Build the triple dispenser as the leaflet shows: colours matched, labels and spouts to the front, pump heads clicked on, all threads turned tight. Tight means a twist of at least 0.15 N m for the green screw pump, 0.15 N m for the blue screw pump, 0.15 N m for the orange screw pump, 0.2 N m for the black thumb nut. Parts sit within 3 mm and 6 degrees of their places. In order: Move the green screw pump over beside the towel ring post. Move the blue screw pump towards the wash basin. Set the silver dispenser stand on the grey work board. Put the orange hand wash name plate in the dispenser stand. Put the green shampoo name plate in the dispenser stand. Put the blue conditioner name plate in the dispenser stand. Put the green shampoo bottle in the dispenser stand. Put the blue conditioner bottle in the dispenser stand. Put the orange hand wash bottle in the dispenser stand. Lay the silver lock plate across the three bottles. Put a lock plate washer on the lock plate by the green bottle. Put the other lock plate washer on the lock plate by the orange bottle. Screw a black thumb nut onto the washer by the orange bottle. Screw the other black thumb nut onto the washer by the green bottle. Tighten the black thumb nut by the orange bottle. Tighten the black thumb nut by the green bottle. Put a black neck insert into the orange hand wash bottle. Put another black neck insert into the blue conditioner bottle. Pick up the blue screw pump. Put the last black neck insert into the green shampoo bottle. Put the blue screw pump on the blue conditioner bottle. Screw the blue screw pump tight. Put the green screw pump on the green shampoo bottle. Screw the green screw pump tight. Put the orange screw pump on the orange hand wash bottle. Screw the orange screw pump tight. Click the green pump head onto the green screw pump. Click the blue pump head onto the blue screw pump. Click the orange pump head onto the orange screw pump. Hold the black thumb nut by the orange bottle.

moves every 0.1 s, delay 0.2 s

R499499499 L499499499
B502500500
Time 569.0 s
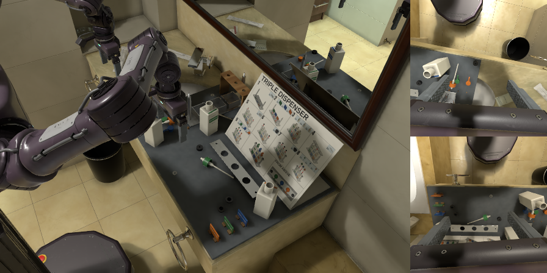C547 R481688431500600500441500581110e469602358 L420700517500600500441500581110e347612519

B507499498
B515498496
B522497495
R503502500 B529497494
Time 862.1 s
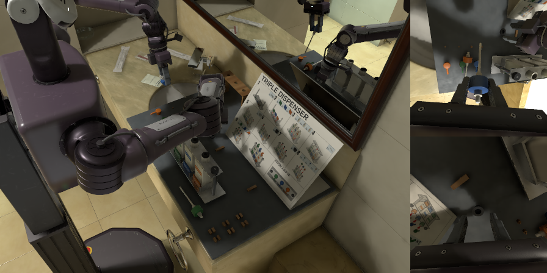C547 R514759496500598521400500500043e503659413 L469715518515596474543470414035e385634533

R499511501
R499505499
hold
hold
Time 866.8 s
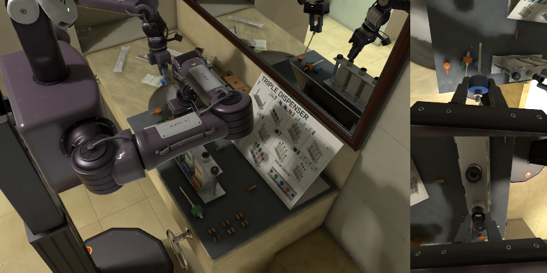C547 R488722470490598518413500451024e519636390 L469715518515595474543470414035e385634533

R499504499
R499505499
R500506499
R500506499
R500505498
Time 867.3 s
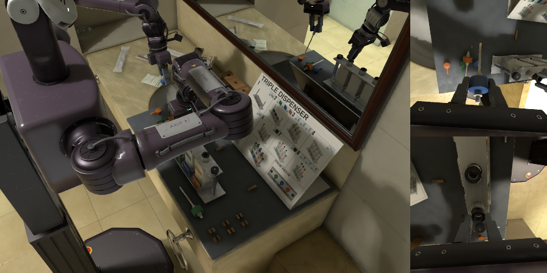C547 R487723471490598518413500451024e519637391 L469715518515595474543470414035e385634533

hold
hold
hold
R499501499
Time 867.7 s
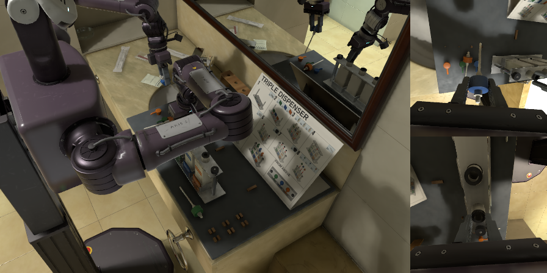C547 R488726471490598518413500451024e519638391 L469715518515595474543470414035e385634533

R499502499500500500511
hold
hold
hold
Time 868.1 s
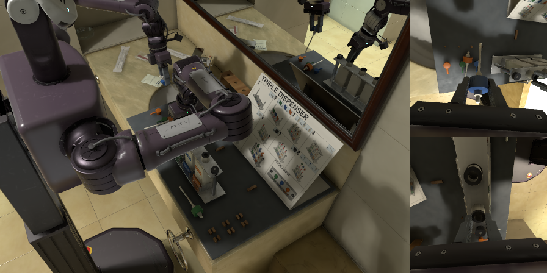C547 R487726471490598518413500451024e519638391 L469715518515595474543470414035e385634533

hold
hold
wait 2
R501491496 L503494491499499502500
R504484492500500499500 L507487481498497505500
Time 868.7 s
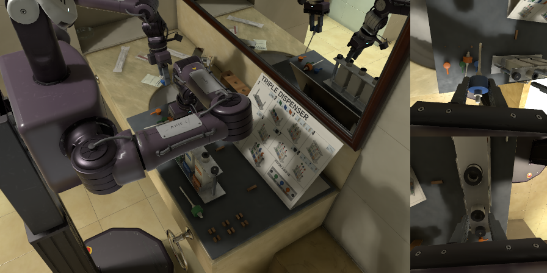C547 R487726471490598518413500451035e519638391 L469715518515595474543470415035e385634533

R513486479498500497500e503486488 L512479468496494508500
R522491466497500495500e506485478 L517473458494492510500
R529494457497500493500 L519470453494491512500e543476493
R532496452496500492500 L520470452494491513500e544472489
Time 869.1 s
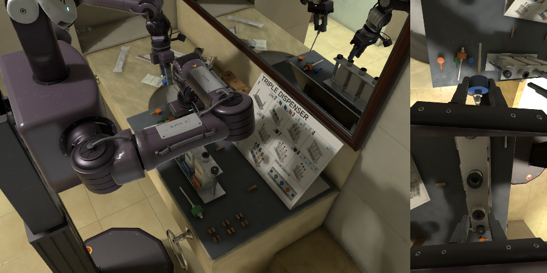C547 R490722467492598517413501450035e520635387 L472710511510595471549470418035e392631533

R531497451495501492500 L519474451494490513500e545473484
R531497451495501492500e501482468 L520478450494490514500e545480483
R531496453495500493500e499481467 L520484449495490515500e548485479
R532496453495500493500e498488465 L521489448495490515500e549490476
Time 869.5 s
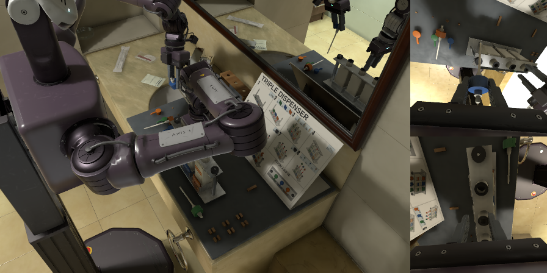C547 R504720447503599511413508451035e524630372 L481698490496593463566475429035e410620528

R532497452496501492500e498494464 L521494448496490515500e548499475
R532496451496501492500 L521497449496490515500e547507475
R531496451495500492500 L517498456496492513500e540509476
R530496453495500492500 L513500467497494510500
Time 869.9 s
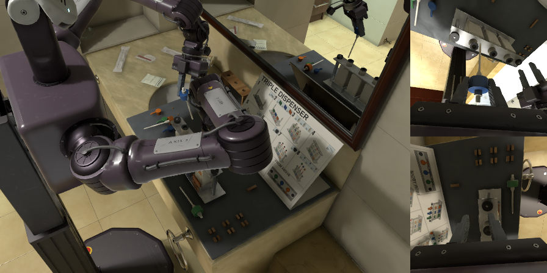C547 R518719426514599504414515451035e523624356 L490693468480587456580488441035e430615518

R528496458496501493500 L506505482499497505500
R524496463496501494500 L500509493
R516497474497500495500 L498506500499499500500
R509498485498500496500
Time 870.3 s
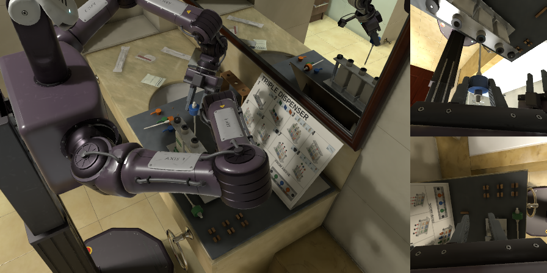C547 R532717405525597498416521450035e519624338 L497694452471582451586500449035e443619510

R503499493
R500499498
hold
hold
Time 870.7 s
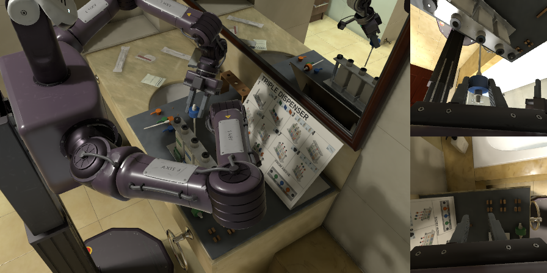C547 R538717397530595495417524450035e517625332 L497695452471581449587499450035e444620511

hold
hold
R498499502
R497499502 L498500501
hold
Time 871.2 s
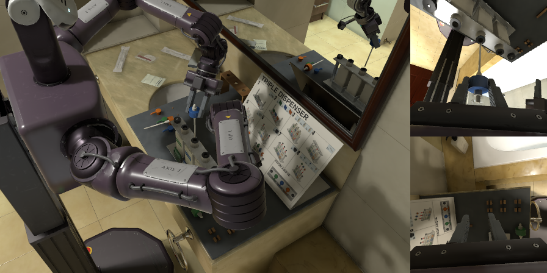C547 R538717396530595495417524450035e517625331 L497695452471582450586499450035e444620510

hold
hold
L498501499501500499500
L497504499
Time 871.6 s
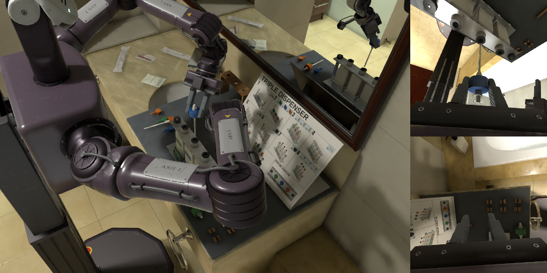C547 R538717397530595495417524450035e517625332 L497696453471582450586499450035e444620511

L497506500
L498508500
L499512500
L498514500
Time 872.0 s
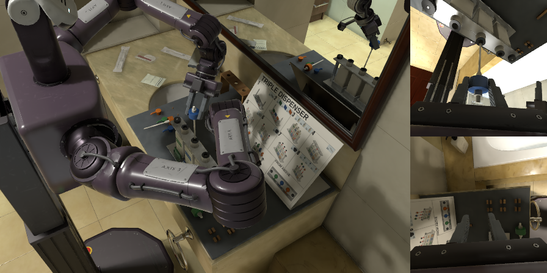C547 R537717397530595495417524450035e517625332 L497698452472582450586499450035e444622511

L498508500
hold
hold
L498507500
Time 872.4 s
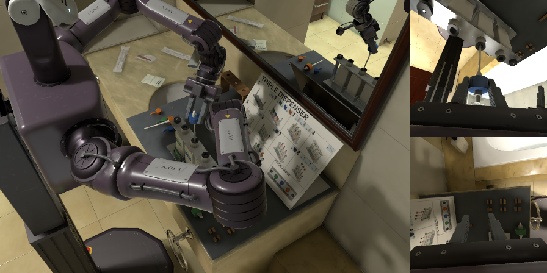C547 R538717397530595495417524450035e517625332 L497702452472582450586499450035e444624511

L498517501
R499499501 L499526501
L499531500
L498533500
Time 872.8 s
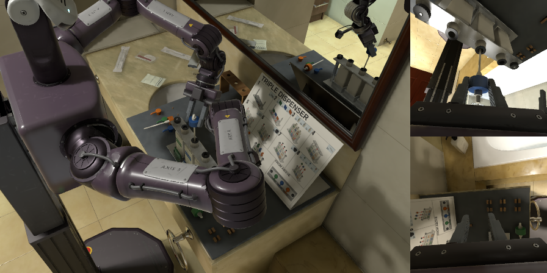C547 R537717397530595495417524450035e517625332 L496707452472582450586499450035e445626511

L498531501
L498523500
L498515500
L498507500
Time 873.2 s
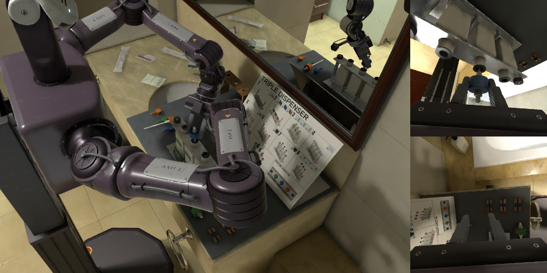C547 R538717397530595495417524450035e517625332 L497721452472582450586499450035e448634511

hold
hold
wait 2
L499501500
L500504500
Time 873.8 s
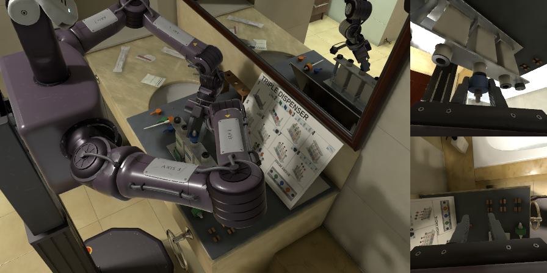C547 R538717397530595495417524450035e517625332 L496724452472582450586499450035e448636511

L499504500
L498503501
L498504501
L498505500
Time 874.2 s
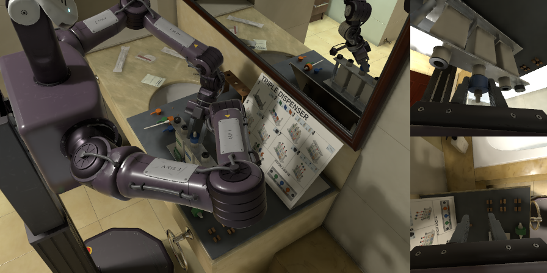C547 R538717397530595495417524450035e517625332 L497726452472582450586499450035e449637510

L498503500
L498503500501500500500
hold
hold
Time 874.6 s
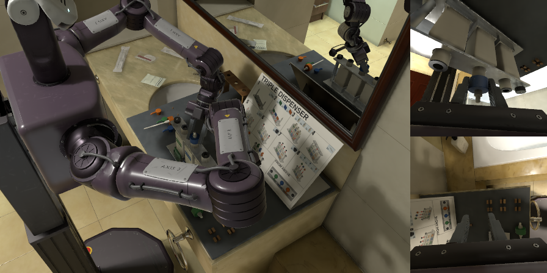C547 R537717397530595495417524450035e517625332 L497727452472582450586499450035e449637510

L498499500
L498496500
L498495500
L498496499
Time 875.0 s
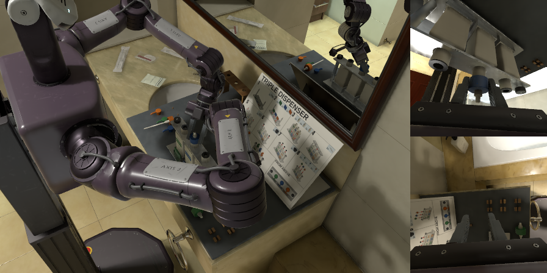C547 R538717397530595495417524450035e517625332 L497727452472582451586499450035e449637510

L498499499
L498502500
L498504501
L499505501
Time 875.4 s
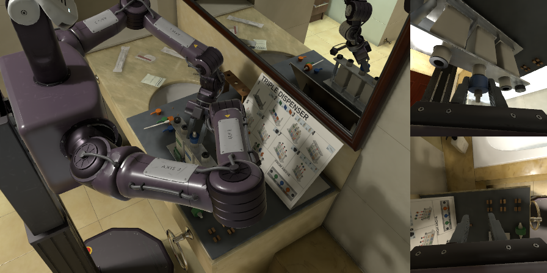C547 R538717397530595495417524450035e517625332 L497726452472582451586499450035e449637510

L499503500
hold
hold
hold
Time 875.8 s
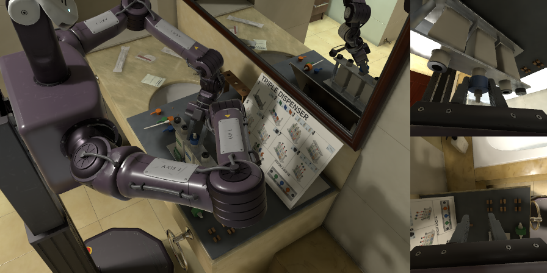C547 R538717397530595495417524450035e517625332 L497728452472582451586499450035e449638510

L498502500
L498505500500500500511
hold
hold
hold
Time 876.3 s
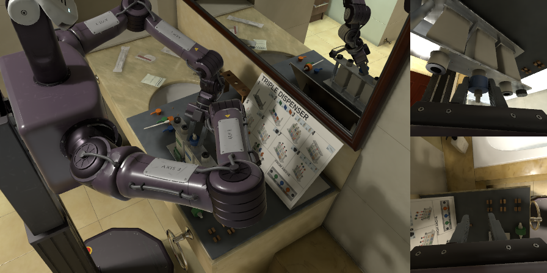C547 R538717397530595495417524450035e517625332 L497729452472582451586500450035e449638510

L498500501
hold
L499500501501500499500e502496497
L499499501505500497500
L499499500511500494500
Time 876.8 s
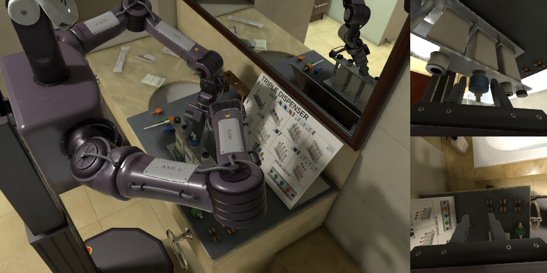C547 R538717397530595495417524450035e517625332 L497729452472582451586499450046e449639510

L499500501516500491500
L500499502520500489500
L500499502522500487500
L500499502522500487500
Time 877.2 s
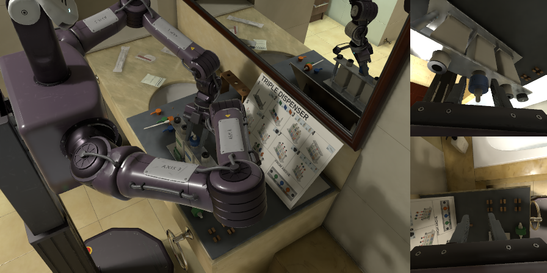C547 R538717397530595495417524450035e517625332 L497729452479591464586500450046e449634510

L499499502518500490500
L499499501512500493481
L499500501506500496500
hold
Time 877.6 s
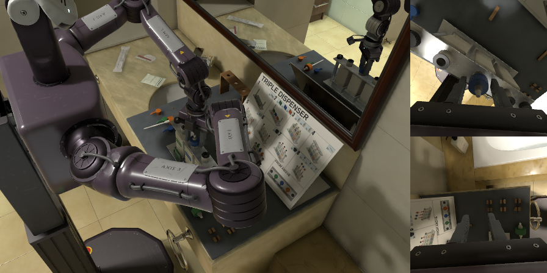C547 R538717397530595495417524450035e517625332 L497729453497600494586500450046e452628505

hold
hold
hold
L499499500500502500500
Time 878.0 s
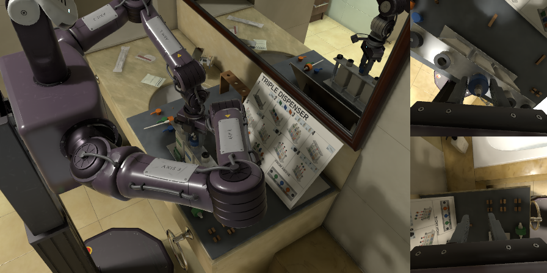C547 R538717397530595495417524450035e517625332 L497729453500600500586500450035e453627503

L499499500500514500500
L499499500500529500500e502490493
L498499500500542500500
L498499500500551500500
